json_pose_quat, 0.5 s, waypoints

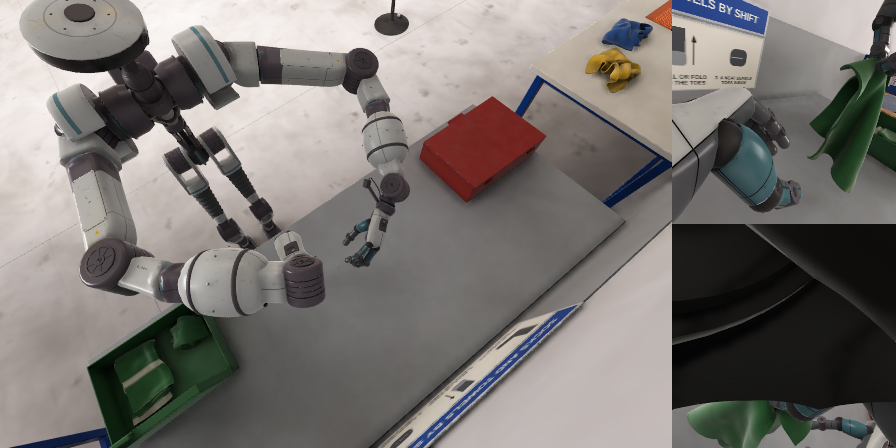R 697 65 1149, -7 3 -100, -96 27 8, 0, tips 24 44 153, 30 64 155, 7 60 153. L 717 232 996, -22 -74 -64, -89 42 -18, 48, tips 21 -24 153, 30 -92 155, 6 -93 155. Base. Camera 1030 34 1988, -38 20 -90, 59 80 -7
{"right": {"position": [0.697, 0.065, 1.149], "rotation": [0.020, 0.603, -0.797, -0.033], "gripper": 0.000, "thumb": [0.024, 0.044, 0.153], "index": [0.030, 0.064, 0.155], "middle": [0.007, 0.060, 0.153]}, "left": {"position": [0.717, 0.232, 0.996], "rotation": [0.310, 0.451, -0.784, 0.294], "gripper": 0.048, "thumb": [0.021, -0.024, 0.153], "index": [0.030, -0.092, 0.155], "middle": [0.006, -0.093, 0.155]}, "base": [0.000, 0.000, 0.000]}

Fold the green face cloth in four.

{"right": {"position": [0.697, 0.064, 1.149], "thumb": [0.025, 0.077, 0.140], "index": [0.028, 0.040, 0.144], "middle": [0.006, 0.052, 0.149]}, "left": {"position": [0.725, 0.197, 0.978], "rotation": [0.367, 0.524, -0.660, 0.393], "thumb": [0.022, -0.024, 0.153], "index": [0.030, -0.091, 0.155]}}
